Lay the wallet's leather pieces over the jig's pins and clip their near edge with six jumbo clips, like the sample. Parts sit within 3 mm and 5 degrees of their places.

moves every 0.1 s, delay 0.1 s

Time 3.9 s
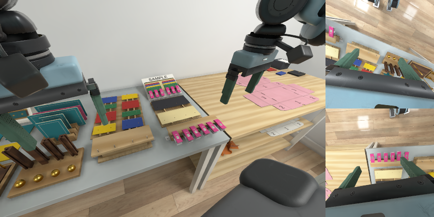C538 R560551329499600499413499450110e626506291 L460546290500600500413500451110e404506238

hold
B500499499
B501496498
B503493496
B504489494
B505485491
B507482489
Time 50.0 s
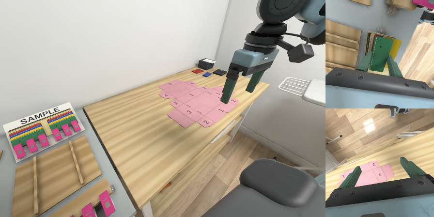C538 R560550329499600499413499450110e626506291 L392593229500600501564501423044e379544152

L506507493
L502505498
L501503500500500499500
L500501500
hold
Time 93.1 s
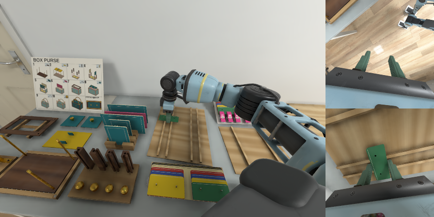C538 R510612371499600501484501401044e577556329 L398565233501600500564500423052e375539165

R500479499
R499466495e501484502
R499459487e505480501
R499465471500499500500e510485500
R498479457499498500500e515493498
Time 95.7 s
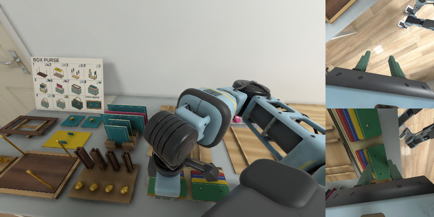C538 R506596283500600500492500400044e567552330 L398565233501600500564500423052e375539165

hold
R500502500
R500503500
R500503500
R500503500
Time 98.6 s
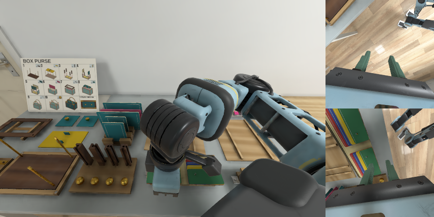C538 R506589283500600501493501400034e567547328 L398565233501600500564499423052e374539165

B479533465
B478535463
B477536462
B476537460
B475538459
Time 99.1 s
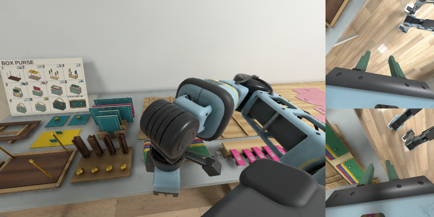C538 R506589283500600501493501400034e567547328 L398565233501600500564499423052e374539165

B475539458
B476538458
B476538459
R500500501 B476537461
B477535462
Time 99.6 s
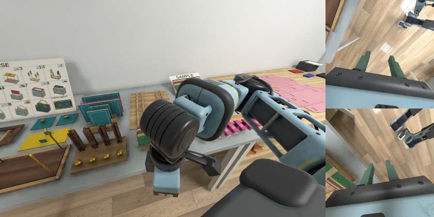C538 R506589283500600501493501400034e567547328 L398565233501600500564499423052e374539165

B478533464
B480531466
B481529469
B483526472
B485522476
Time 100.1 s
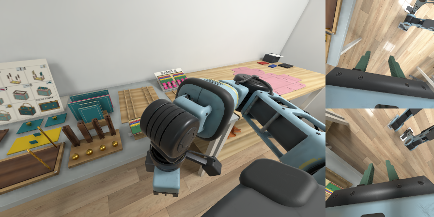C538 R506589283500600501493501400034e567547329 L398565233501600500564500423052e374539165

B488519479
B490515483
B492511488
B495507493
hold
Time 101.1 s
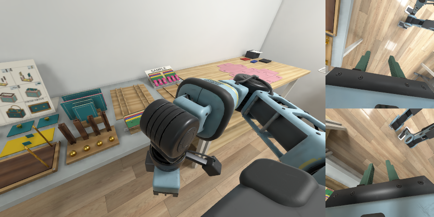C538 R506589283500600501493501400034e566547331 L398565233501600500564500423052e375539165

hold
R501504510503499501500
R503508521507498501500
R505513536511497502500
R507517548514496503500
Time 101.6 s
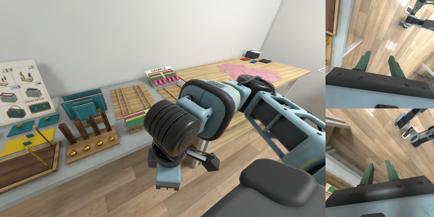C538 R507593293498599510496510401034e572549331 L398565233501600500564500423052e375539165

R508519553516495503500
R508519555518495504500
R509518554518495504500
R511517551518495504500e534504490
R514515549519495504500
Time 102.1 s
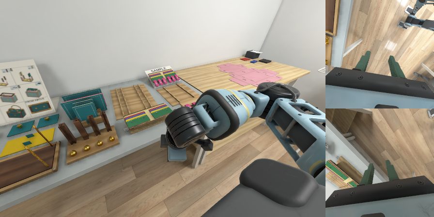C538 R511603321488591540503540409034e591553327 L398565233501600500564500423052e375539165

R516512545519494504500
R519510540518494504500
R521508536518495504500
R523505532519495504500
R524503528519494504500
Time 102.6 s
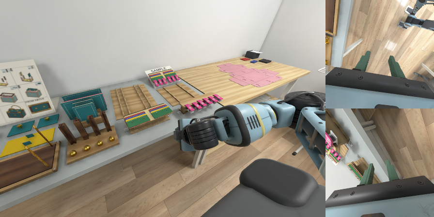C538 R522608343476571566507569428034e610555317 L398565233501600500564500423052e375539165

R525501525518494504500
R525499522518495503500
R524496519518495503500
R523494516518494504500
R522492513519494504500
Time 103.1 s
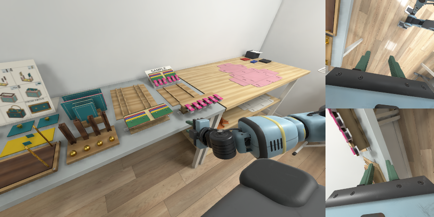C538 R535607354464543583507590456034e626554304 L398566233501600500564500423052e375539165

R521491511519495504500
R520489509518495504500
R519488508518494504500
R517488509517494504500
R513489510516495503500
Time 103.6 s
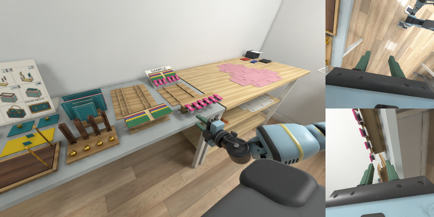C538 R546602360453511588502599489034e633551296 L398565233501600500564500423052e375539165

R504492514511497502500
R496495517506498501500
R495497514
R497499507
R498500503
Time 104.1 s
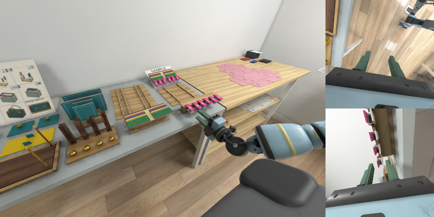C538 R546600366450500587500600500034e632553298 L398565233501600500564500423052e375539165

hold
R500500500
hold
R500500500
R495500503
R489500507499500499500
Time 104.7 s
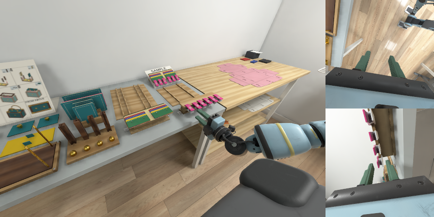C538 R545600367450500587500600500034e631553299 L398565233501600500564500423052e375539165

R485500512498501499500
R486500514e490503512
R489500512499500500500e492500510
R494500510
R497501505
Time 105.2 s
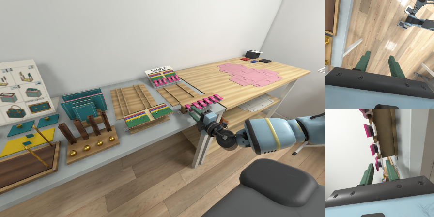C538 R538600373451503587501600498034e626555304 L398565233501600500564500423052e375539165

R499500502
hold
hold
R500500500500500500480
hold
hold
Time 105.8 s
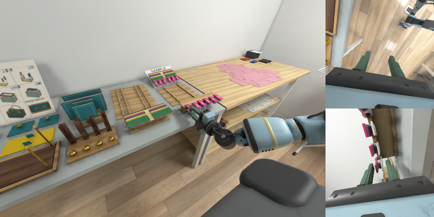C538 R538600374451503587501600498020e626555304 L398565233501600500564500423052e375539165

hold
hold
hold
R504500493
R506500485
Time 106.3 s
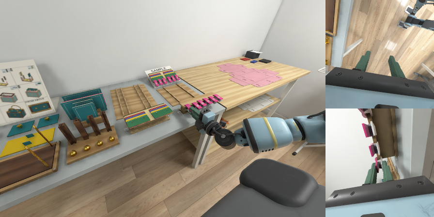C538 R539600373451503587501600497017e627555303 L398565233501600500564500423052e375539165

R499500477
R485500472
R470501472
R458501474
R454501475e469520524
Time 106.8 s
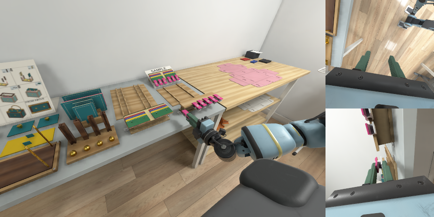C538 R528600359451503587501600498017e622560307 L398565233501600500564500423052e375539165

R454500475e464519525
R454500475500499501500e461521522
R455501475e459523519
R455501475e455524516
R454501475e452524513
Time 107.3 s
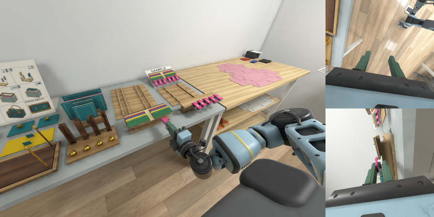C538 R503600345450502587501600498017e600572318 L398565233501600500564500423052e375539165

R454500475e450523510
R455501475500500501500e450522506
R459500478e454518502
R466500481e461514500
R476500486
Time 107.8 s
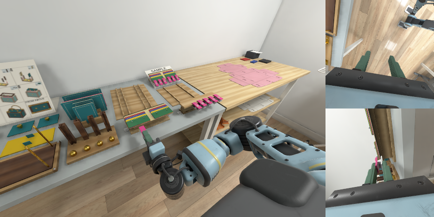C538 R480600332450502587500600498017e574583321 L398566233501600500564500423052e375539165

R484500491500499500500
R492500496
hold
R499500500
hold
hold
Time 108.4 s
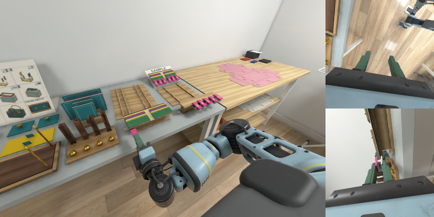C538 R475600329449502586500600498017e569584320 L398565233501600500564500423052e375539165

hold
R499499505501500501500
R497499509502501501500
R495499512502501501500
R494499512
R495499511
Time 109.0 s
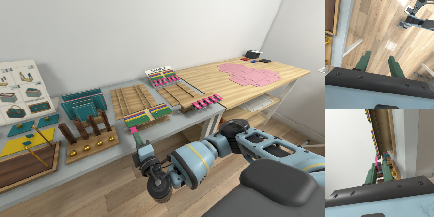C538 R474599333450499587498600500017e569584321 L398565233501600500564500423052e375539165

R495499508e498495503
R497500505e498496502
R499500502500500500517e499498501
hold
R500500500
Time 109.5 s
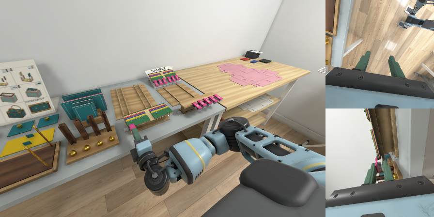C538 R472599337450499587498600500033e568582321 L398565233501600500564500423052e375539165

hold
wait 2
R504500493
R510500487
R522501490
R533500499
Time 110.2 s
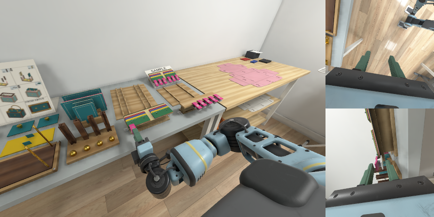C538 R475599333450499587498600500034e572583321 L398565233501600500564500423052e375539165

R540500511e541485501
R543500521500500499500e547479500
R545499525e551477496
R546499525e551477491
R545499525499500500500e548476488
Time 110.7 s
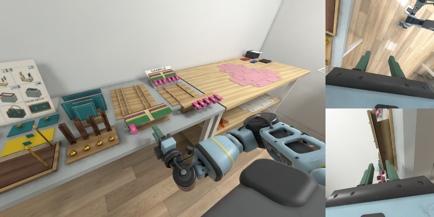C538 R498599342450500587499600500034e597573319 L398566233501600500564500423052e375539165

R545500525499500499500e546477484
R544500524e542477482
R546500525e540476479
R546500525e536478477
R546499525499500499500e532478476
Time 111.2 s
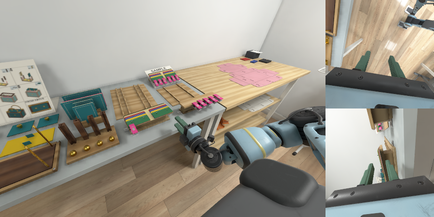C538 R523599356450501587500600499034e620560308 L398565233501600500564500423052e375539165

R544500524
R544500524
R540500522500500499500
R534499519
R524500513
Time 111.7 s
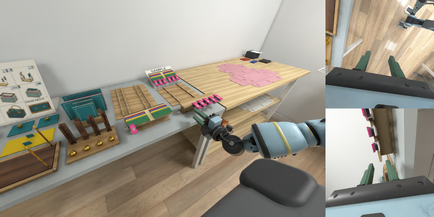C538 R546600369450502587501600498034e632552297 L398566233501600500564500423052e375539165

R515500508
R508500504
R503500502
R501500501
hold
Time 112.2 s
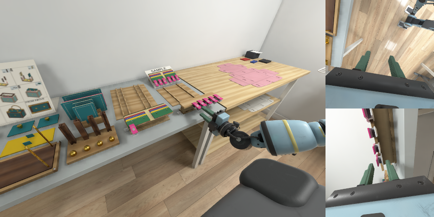C538 R552600372450503587501600498034e634550295 L398566233501600500564500423052e375539165

hold
hold
R497502506
R494503511500499501500
R493502513
R494500511
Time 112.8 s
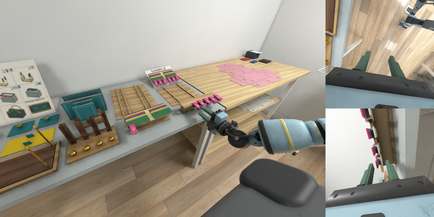C538 R551600375450502586501600498034e632552298 L398566233501600500564500423052e375539165

R496500507
R499500503
R500500501
hold
R500500500500500500480
